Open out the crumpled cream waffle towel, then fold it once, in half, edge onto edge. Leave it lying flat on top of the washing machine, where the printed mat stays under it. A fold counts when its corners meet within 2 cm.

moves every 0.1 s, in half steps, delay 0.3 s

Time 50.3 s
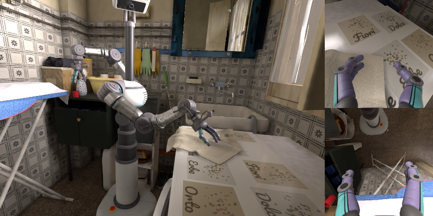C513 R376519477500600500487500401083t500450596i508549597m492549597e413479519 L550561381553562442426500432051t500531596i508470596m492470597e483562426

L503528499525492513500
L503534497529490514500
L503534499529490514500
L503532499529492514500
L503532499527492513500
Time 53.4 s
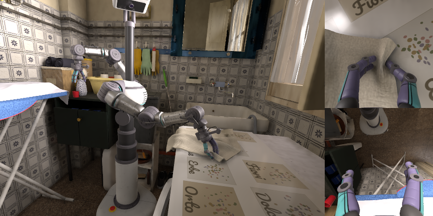C513 R376519477500600500487500401083t500450596i508549597m492549597e413479519 L554576384546585473433513427017t500517596i508492597m492487596e487553421

L505504504t500495500i500506500m500503501
Lt500494500i500506500m500504501
Lt500493499i500505499
L500506500m500504501
Lt500488495i500509496m500506498
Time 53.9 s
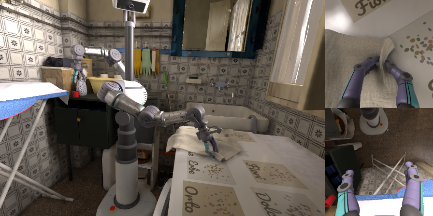C513 R376519478500600500487500401083t500450596i508549597m492549597e413479519 L555576385546585473433512427007t500513598i508499598m492492597e487552421

Lt500480490i500515492m500512495
Lt500474485i500520488m500517491
L500506500
hold
Lt500477486
hold
L503496503498498499500
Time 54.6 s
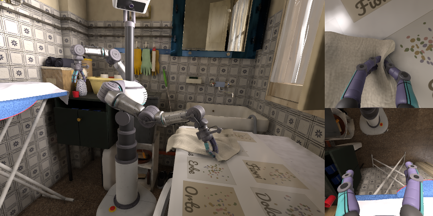C513 R376519478500600500487500401083t500450596i508549597m492549597e413479519 L555576385546585472433512427002t500510597i508500598m492495596e487552421

L507472514494496493500
L514450523489492489500
L518442529487490486500
L520446535485488483500
L525454539483486480500
L529462545481484477500
L531470550480482474500
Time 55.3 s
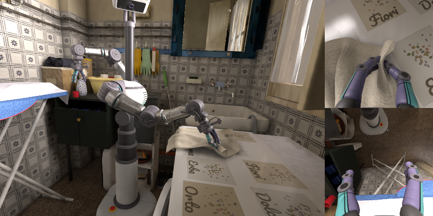C513 R376519477500600500487500401083t500450596i508549597m492549597e413479519 L559564392557576469440512421001t500510596i508500598m492496596e488553426

L531476550482482475500
L533482551485482479500
L536490554487480484500i500519488
L535498556487480484500
L536504554489480485500
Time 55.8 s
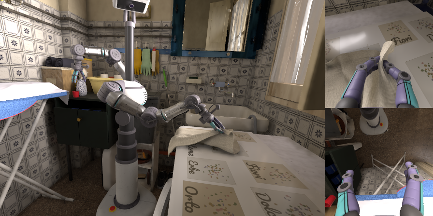C513 R376519477500600500487500401083t500450596i508549597m492549597e413479519 L567556403575558468455509411001t500510596i508500598m492496596e487556433

L536514554490480487500
L535520551491482490500
L533526551490482492500
L530528547492482494500
L527530539493486495500
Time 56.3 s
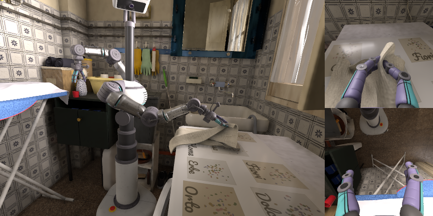C513 R376519477500600500487500401083t500450596i508549597m492549597e413479519 L577557419587543478473504404001t500510596i508500598m492496596e488556437

L521534533493488497500
L517534527494490500500
L512528518496494500500
L505514509
L501502503500498500500
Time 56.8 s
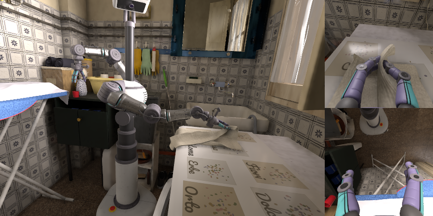C513 R376519477500600500487500401083t500450596i508549597m492549597e413479519 L585567431592538488488497401001t500510596i508500598m492496596e490551438

hold
hold
hold
L500500500
hold
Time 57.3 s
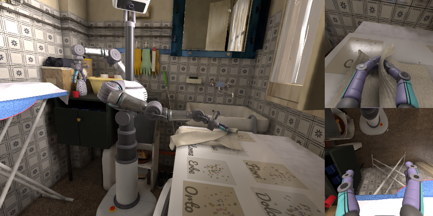C513 R376519477500600500487500401083t500450596i508549597m492549597e413479519 L585568432592538489489496401001t500510596i508500598m492496596e490549438

hold
L501496507
L501494513498502499500
L501496518
L501500518
L500506515
L499512513498502499500
L499516513
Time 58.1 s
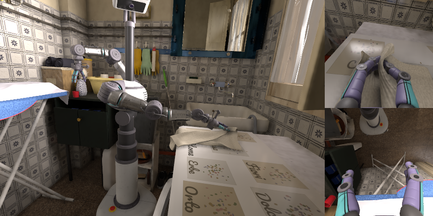C513 R376519477500600500487500401083t500450596i508549597m492549597e413479519 L586568435592537488488496401001t500510596i508500598m492496596e491548440

L500514511
hold
L499502502
hold
hold
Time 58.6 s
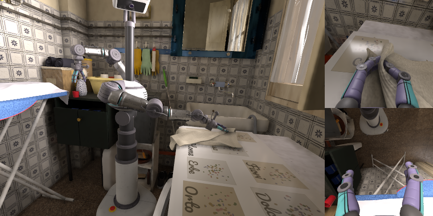C513 R376519477500600500487500401083t500450596i508549597m492549597e413479519 L586571438592537487488495401001t500510596i508500598m492496596e491546441

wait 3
Lt500481489i500515490m500511494
Lt500494496i500500497m500499499
Lt500510500i500482500m500484501
Lt500517500i500476499m500480501
Lt500518501i500476499m500481501
Lt500510500i500487499m500490500
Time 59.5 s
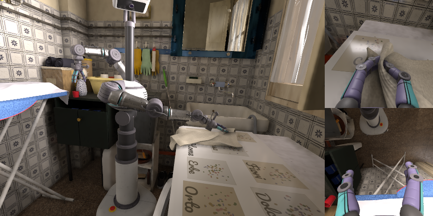C513 R376519477500600500487500401083t500450596i508549597m492549597e413479519 L585571438592537487488495401003t500510596i508497597m492494596e491546441

Lt500503500i500495500
Lm500499500
Li500501500
hold
hold
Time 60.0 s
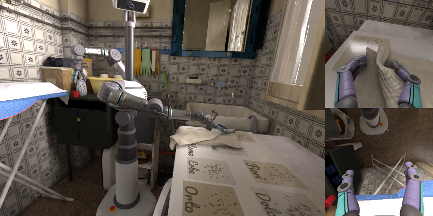C513 R376519477500600500487500401083t500450596i508549597m492549597e413479519 L585571438592537487488495401041t500526596i508475597m492475597e491546441

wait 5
L498488499
L496470500
L490458498499500502500
L483454495499498502500e487532499
L466460483501494507500
L443468465503490514500
L426474454505486519500
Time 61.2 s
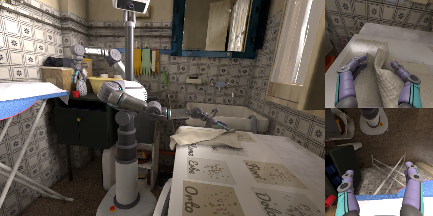C513 R376519477500600500487500401083t500450596i508549597m492549597e413479519 L584564438592538487488495401041t500526596i508475597m492475597e489553442

L421476451505484519500
L421480450505484519500
L421484450505484519500
L420490453502486520500
L419498455499488523500
